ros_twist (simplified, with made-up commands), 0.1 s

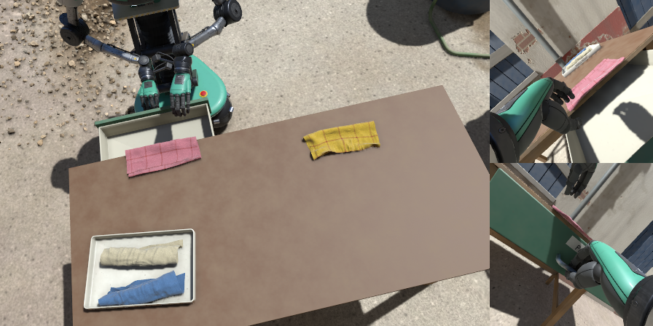R 438 -49 700, 66 -2 -75, 75 4 66, 0, tips 15 40 123, 17 52 125, 4 50 125, -13 55 121, -29 52 110. L 566 66 869, 43 -13 -89, -86 25 -45, 44, tips 15 -17 125, 21 -76 125, 4 -76 125, -13 -77 121, -27 -78 109. Base. Camera 1448 234 2154, -42 2 -91, 20 98 -7

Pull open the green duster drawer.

right_twist: {linear: {x: -0.024, y: 0.000, z: -0.001}, angular: {x: 0.00, y: 0.07, z: -0.04}}
right_gripper: {position: 0.000}
right_thumb: {thumb_x: 0.000, thumb_y: 0.000, thumb_z: 0.000}
right_index: {index_x: 0.000, index_y: 0.000, index_z: 0.000}
right_middle: {middle_x: 0.000, middle_y: 0.000, middle_z: 0.000}
right_ring: {ring_x: 0.000, ring_y: 0.000, ring_z: 0.000}
right_little: {little_x: 0.000, little_y: 0.000, little_z: 0.000}
left_twist: {linear: {x: 0.000, y: 0.000, z: 0.000}, angular: {x: 0.00, y: 0.00, z: 0.00}}
left_gripper: {position: 0.044}
left_thumb: {thumb_x: 0.000, thumb_y: 0.000, thumb_z: 0.000}
left_index: {index_x: 0.000, index_y: 0.000, index_z: 0.000}
left_middle: {middle_x: 0.000, middle_y: 0.000, middle_z: 0.000}
left_ring: {ring_x: 0.000, ring_y: 0.000, ring_z: 0.000}
left_little: {little_x: 0.000, little_y: 0.000, little_z: 0.000}
cmd_vel: {linear: {x: 0.000, y: 0.000}, angular: {z: 0.00}}
